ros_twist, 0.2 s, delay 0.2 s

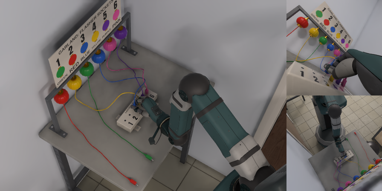R 637 -63 61, 79 -3 -61, 59 -19 78, 0, tips 41 47 118, 20 46 120, 6 34 76. Camera -24 614 1501, 39 -42 -82, -72 -69 1

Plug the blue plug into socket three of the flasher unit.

twist: {linear: {x: 0.002, y: -0.001, z: -0.042}, angular: {x: 0.00, y: 0.00, z: 0.00}}
gripper: {position: 0.000}
thumb: {thumb_x: 0.000, thumb_y: 0.000, thumb_z: 0.000}
index: {index_x: 0.000, index_y: 0.000, index_z: 0.000}
middle: {middle_x: 0.000, middle_y: 0.000, middle_z: 0.000}
